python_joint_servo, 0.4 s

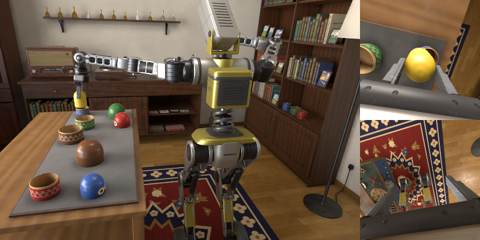R joints 114 39 -91 109 -68 97 -109, 383 -127 252, 0 0 -100, 0 -100 0, 110. L joints 87 33 80 51 -82 -89 7, 344 710 137, -1 14 -99, 100 0 -1, 64. Torso joints 367. Camera -1054 415 519, 91 -19 -36, -19 -98 3
right.servo_j([1.986, 0.672, -1.591, 1.900, -1.184, 1.689, -1.894])
right.gripper.move(0.110)
left.servo_j([1.517, 0.573, 1.398, 0.885, -1.431, -1.560, 0.125])
left.gripper.move(0.064)
torso.move(0.367)

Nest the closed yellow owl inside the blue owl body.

left.servo_j([1.511, 0.597, 1.397, 0.759, -1.418, -1.539, 0.226])
left.gripper.move(0.052)
